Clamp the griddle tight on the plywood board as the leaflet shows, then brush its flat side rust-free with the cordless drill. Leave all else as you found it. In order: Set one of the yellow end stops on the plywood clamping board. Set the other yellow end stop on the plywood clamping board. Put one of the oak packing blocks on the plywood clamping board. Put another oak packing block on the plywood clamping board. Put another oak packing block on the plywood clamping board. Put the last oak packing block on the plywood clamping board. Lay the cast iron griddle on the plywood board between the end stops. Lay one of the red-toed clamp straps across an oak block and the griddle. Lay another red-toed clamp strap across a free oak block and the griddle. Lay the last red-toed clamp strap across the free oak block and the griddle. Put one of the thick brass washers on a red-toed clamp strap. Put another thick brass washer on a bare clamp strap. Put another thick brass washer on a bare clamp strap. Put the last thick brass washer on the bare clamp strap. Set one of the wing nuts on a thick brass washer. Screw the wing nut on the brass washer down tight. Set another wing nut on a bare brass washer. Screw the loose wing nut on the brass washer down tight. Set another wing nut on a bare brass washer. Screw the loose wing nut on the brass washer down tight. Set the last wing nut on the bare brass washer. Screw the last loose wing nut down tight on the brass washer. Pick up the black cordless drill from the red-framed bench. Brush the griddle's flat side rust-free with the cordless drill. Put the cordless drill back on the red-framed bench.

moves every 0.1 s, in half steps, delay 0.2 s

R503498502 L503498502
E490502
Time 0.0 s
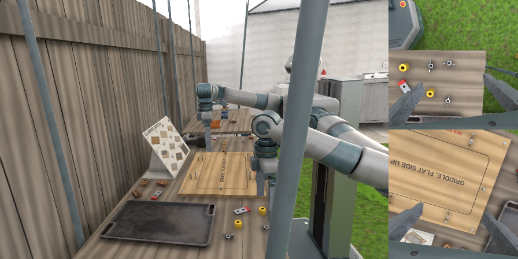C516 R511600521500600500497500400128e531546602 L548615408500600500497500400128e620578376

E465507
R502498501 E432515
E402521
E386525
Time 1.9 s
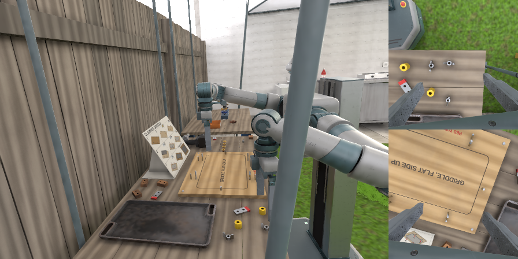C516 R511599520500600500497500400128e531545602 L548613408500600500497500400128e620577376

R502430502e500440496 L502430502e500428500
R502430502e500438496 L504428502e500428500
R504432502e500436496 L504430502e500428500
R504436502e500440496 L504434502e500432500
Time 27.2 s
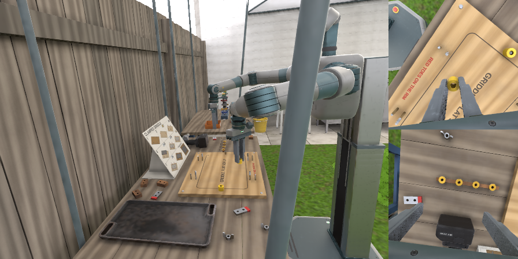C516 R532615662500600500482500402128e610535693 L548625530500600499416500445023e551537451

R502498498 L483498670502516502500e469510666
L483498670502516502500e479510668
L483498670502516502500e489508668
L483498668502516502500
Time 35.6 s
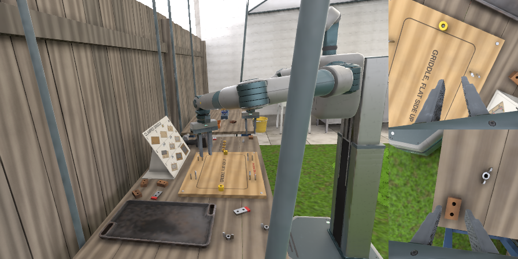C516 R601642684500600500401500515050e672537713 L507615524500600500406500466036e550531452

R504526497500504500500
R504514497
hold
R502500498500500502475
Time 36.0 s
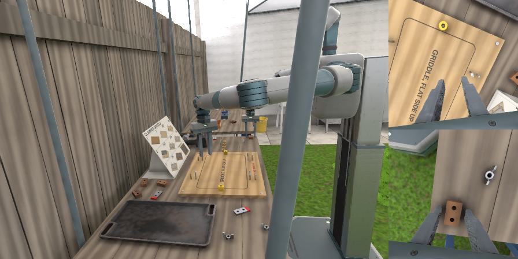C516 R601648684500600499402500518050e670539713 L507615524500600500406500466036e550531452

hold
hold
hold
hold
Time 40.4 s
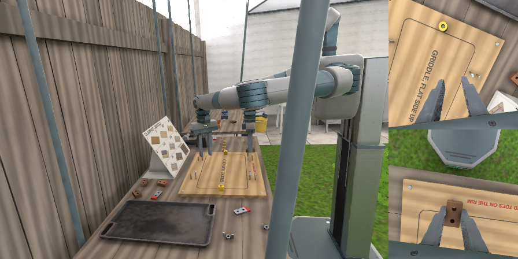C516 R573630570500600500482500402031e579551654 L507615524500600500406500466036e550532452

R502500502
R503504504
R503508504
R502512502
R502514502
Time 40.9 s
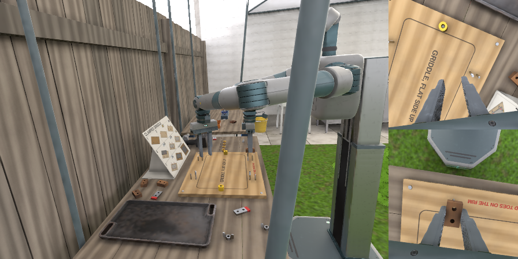C516 R573631570500600500482500402031e579551654 L507615524500600500406500466036e550532452

R502514500
R502514502
R502514502
R502514502
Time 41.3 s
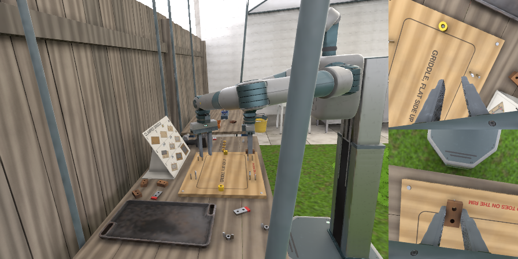C516 R573634570500600500482500402031e579553654 L507615524500600500406500466036e550532452

R502512502
R502512500
R502512500
R502514500
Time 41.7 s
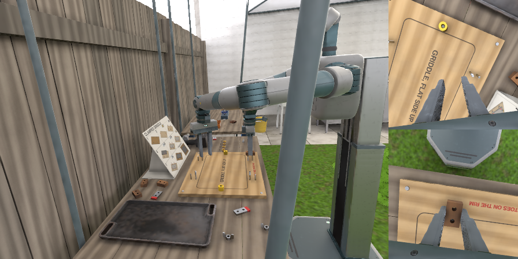C516 R573636570500600499482499402031e580555654 L507615524500600500406500466036e550532452

R502514502
R502514502
R502512502
R502512500
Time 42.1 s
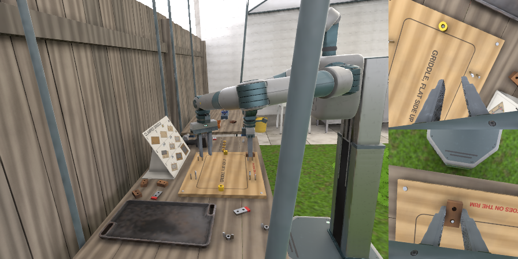C516 R573638570500600500482500402031e580556653 L507615524500600500406500466036e550532452

R502514500
R502514500
R502514502
R502512502
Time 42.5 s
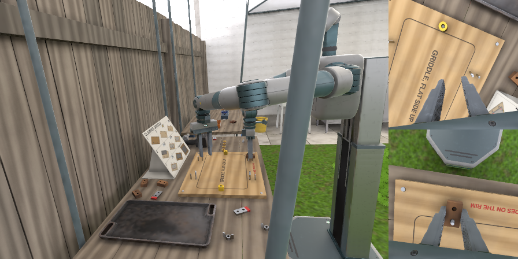C516 R573640570500600500482500402031e580557653 L507615524500600500406500466036e550532452

R502514502
R502514500
R502514500
R502510500
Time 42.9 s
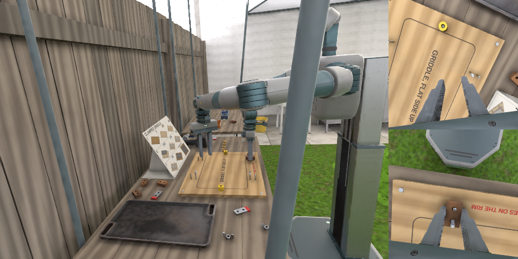C516 R573643570500600500482499402031e581559653 L507615524500600500406500466036e550532452

R502506502
hold
hold
hold
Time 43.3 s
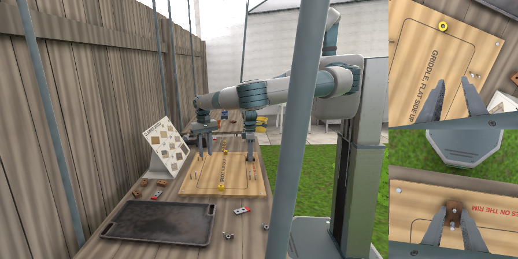C516 R573645570500600500482500402031e581560653 L507615524500600500406500466036e550532452

R502498500500500500511 L490506526500494500532
L479514553500490500500e481512562
L465526588500482500500e470518605
R500496502 L453536612500476500500e470526629
R502476502 L445542627500474502500e471534656
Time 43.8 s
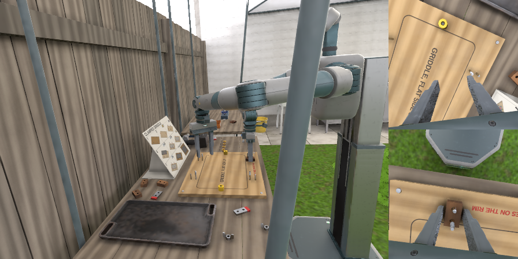C516 R573645570500600500482500402042e581560653 L505616527500600500407500464068e549532455

R503450504 L444540632500472502500
R504420509 L452534618500476502500
R506406521 L462528596500480502500
R509408553 L476518561
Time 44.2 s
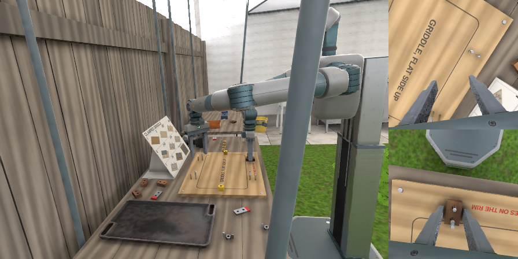C516 R573642570500600500482499402042e581558653 L497622545501600500412501452068e545536477

R514422589 L489508530500492502500
R519440619
R520454637 L501498504
R524466646 L502498502500500502500
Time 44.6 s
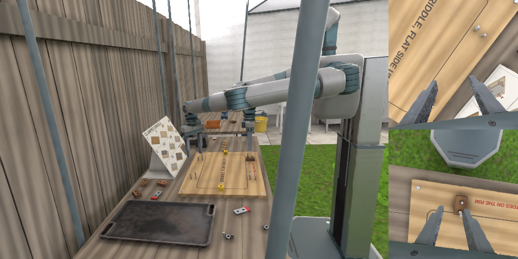C516 R574628577499600499482499402042e582549661 L492626557501600500417501444068e545540492

R523470650 L502498500
R525470650e619458619
R525470650
R523470650
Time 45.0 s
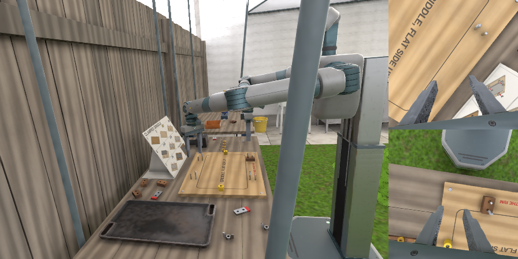C516 R577621602499600499482499402042e602541686 L492626558500600500417500444068e545541493

R524472646
R521474628
R517478607
R512484569
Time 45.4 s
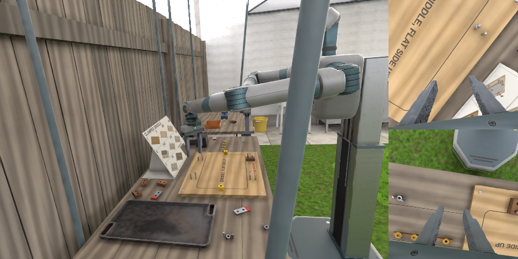C516 R581617626499600499482499402042e624535702 L492626558500600500417500444068e545541493

hold
hold
R500498502502500500500
hold
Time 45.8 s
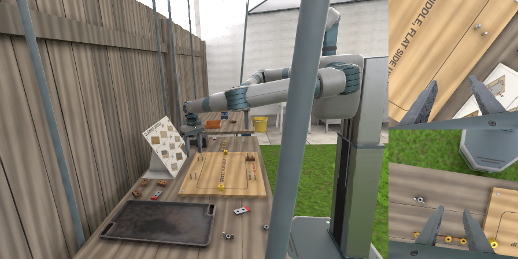C516 R583615637500600499482499402042e632534706 L492626558500600500417500444068e545541493

hold
hold
hold
R501498496
hold
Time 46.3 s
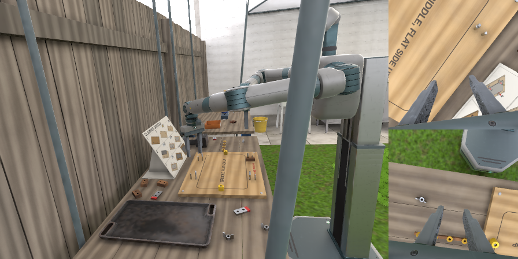C516 R582615638500600500482500402042e632534706 L492626558500600500417500444068e545541493

hold
R501498496
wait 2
B502502500
B506507500
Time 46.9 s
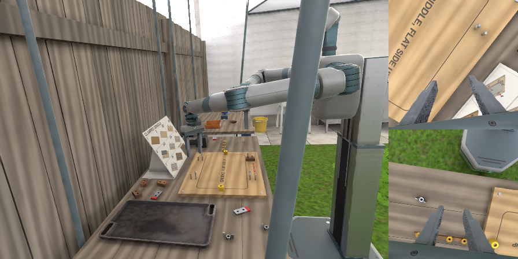C516 R582615637500600500482500402042e632534705 L492626558500600500417500444068e545541493

B513515500
R499498494 B520523500
B527531500
B532537500
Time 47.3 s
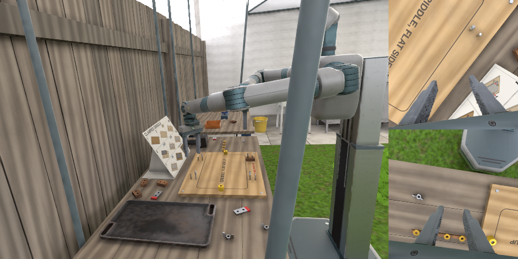C516 R577615633500600499482499402042e625534700 L486625554500600500417499444068e539541488

B536542500
B540546500
B543549500
B544550500
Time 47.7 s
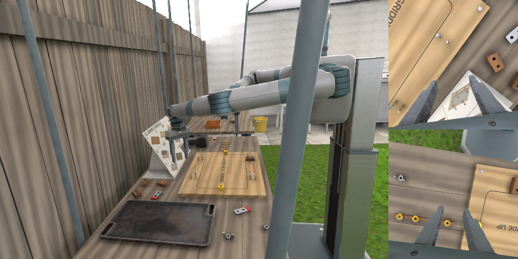C516 R558615618500600500482500402042e607534686 L467626538500600500417500444068e520541473

B544551500
B543550500
B542548500
B539544500
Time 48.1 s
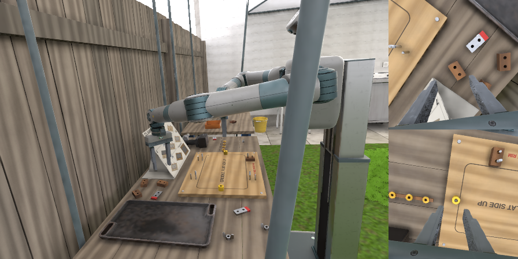C516 R538615602500600500482500402042e590534672 L447626522500600500417500444068e503541460

B535540500
B530535500
B524528500
B518520500
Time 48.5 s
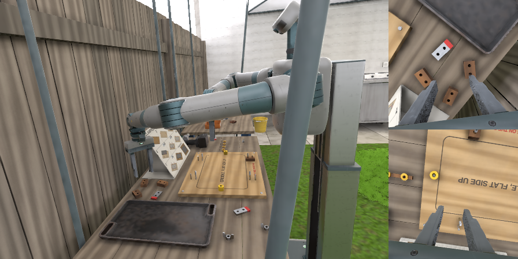C516 R517615585500600500482500402042e566534653 L426626505500600500417500444068e479541440

B511513500
hold
hold
hold
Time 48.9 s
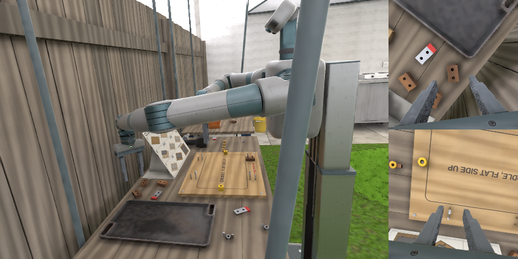C516 R510615579500600500482500402042e560534648 L419626500500600500417500444068e472540435

hold
hold
hold
hold
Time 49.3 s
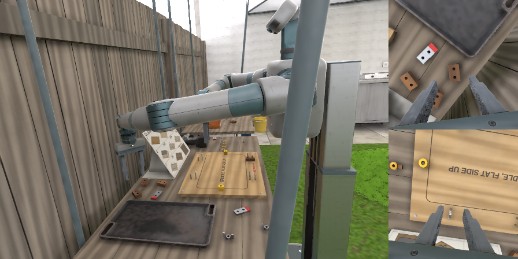C516 R511615580500600500482500402042e560534648 L420626501500600500417500444068e473541436

hold
hold
hold
hold
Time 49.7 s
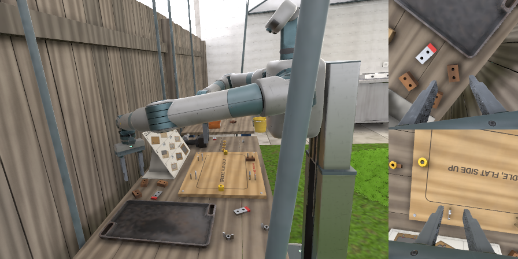C516 R511615580500600500482500402042e560534648 L420626501500600500417500444068e473541435

hold
L502524498500502500482
L502548498
L502576500500504500500
L500586500
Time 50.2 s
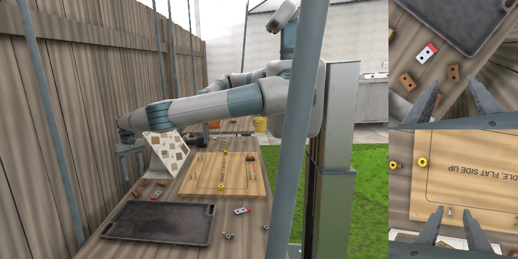C516 R511615580500600500482500402042e560534648 L420628501500600500417500444050e473543436

L500584498500504500500
L502574498
L502562498
L502552498
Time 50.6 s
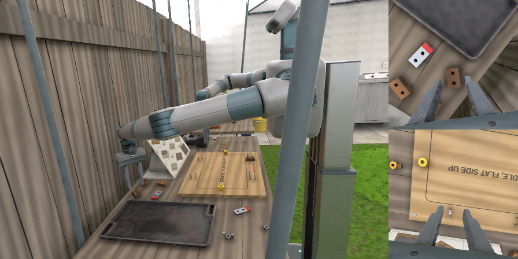C516 R511615580500600500482500402042e560534648 L420641501501600500416500446050e475551440

L502534498
hold
hold
L504500497500500502475
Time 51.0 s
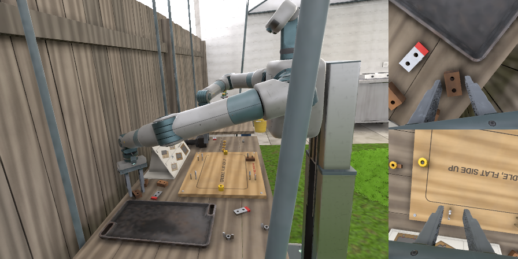C516 R511615580500600500482500402042e560534648 L420648501501600500416500446050e476555442

hold
hold
hold
hold
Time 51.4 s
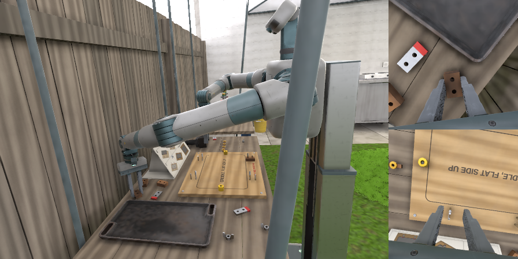C516 R511615580500600500482500402042e560534648 L420649501500600500416500446031e476556441

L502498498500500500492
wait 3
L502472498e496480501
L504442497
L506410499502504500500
